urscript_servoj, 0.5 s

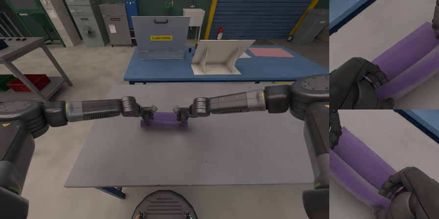R joints 96 32 -124 99 58 -38 81, 494 -90 50, -17 16 -97, 97 19 -14, 22, tips 15 28 125, 21 65 125, 4 65 125, -13 60 122, -28 61 110. L joints 81 36 -103 98 55 -50 70, 500 86 50, -16 -16 -97, -97 19 13, 24, tips 15 -27 124, 21 -66 125, 4 -67 125, -13 -62 122, -27 -63 110. Torso joints 317. Base. Head 0 46. Camera 85 0 608, 68 0 -73, 0 -100 0
servoj([1.6819, 0.5598, -2.1639, 1.7348, 1.0068, -0.6582, 1.4153]) # right
rq_move(197) # right
set_thumb([0.015, 0.028, 0.125]) # right
set_index([0.021, 0.065, 0.125]) # right
set_middle([0.004, 0.065, 0.125]) # right
set_ring([-0.013, 0.060, 0.122]) # right
set_little([-0.028, 0.061, 0.110]) # right
servoj([1.4184, 0.6342, -1.7911, 1.7133, 0.9527, -0.8701, 1.2168]) # left
rq_move(190) # left
set_thumb([0.015, -0.027, 0.124]) # left
set_index([0.021, -0.066, 0.125]) # left
set_middle([0.004, -0.067, 0.125]) # left
set_ring([-0.013, -0.062, 0.122]) # left
set_little([-0.027, -0.063, 0.110]) # left
set_torso([0.317])
set_base([0.000, 0.000, 0.0000])
set_head([-0.0010, 0.7985])

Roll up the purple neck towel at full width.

servoj([1.6378, 0.4977, -2.0641, 1.4797, 1.6031, -0.7793, 0.8973]) # right
rq_move(203) # right
set_thumb([0.015, 0.030, 0.124]) # right
set_index([0.021, 0.064, 0.125]) # right
set_ring([-0.013, 0.059, 0.122]) # right
servoj([1.4452, 0.5378, -1.7566, 1.4518, 1.4224, -0.9699, 0.8769]) # left
rq_move(194) # left
set_thumb([0.015, -0.028, 0.124]) # left
set_index([0.021, -0.065, 0.124]) # left
set_middle([0.004, -0.068, 0.125]) # left
